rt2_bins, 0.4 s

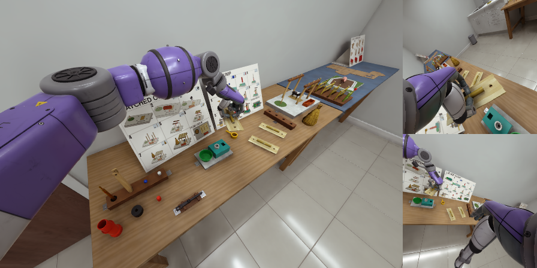R 273 -399 472, 0 0 -100, 100 0 0, 96, tips 15 -12 123, 21 106 124, 4 106 125, -13 107 122. L 578 -112 221, 0 0 -100, -19 98 0, 1, tips 18 -34 106, 19 -56 108, 6 -44 65, -10 -42 58. Base. Head 0 45. Camera 155 1 549, 71 0 -70, 0 -100 0

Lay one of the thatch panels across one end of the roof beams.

0 128 128 128 128 128 128 0 128 128 128 128 128 128 128 128 128 128 128 128 128 128 128 128 128 128 255 128 128 128 128 128 128 128 128 128 128 128 128 134 111 130 128 128
